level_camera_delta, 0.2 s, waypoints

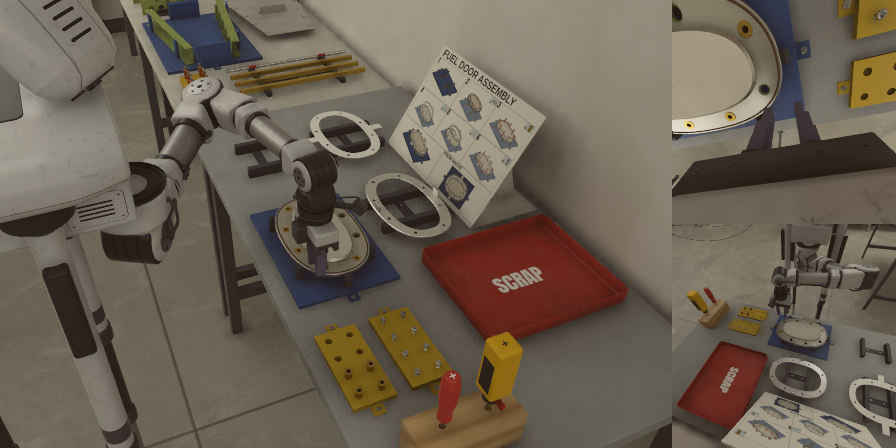R -31 860 961, 0 100 1, 40 0 -91, 29. Base. Camera 1788, 1 62 79, 100 -1 0

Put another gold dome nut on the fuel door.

R523500452500500500500 B500500500
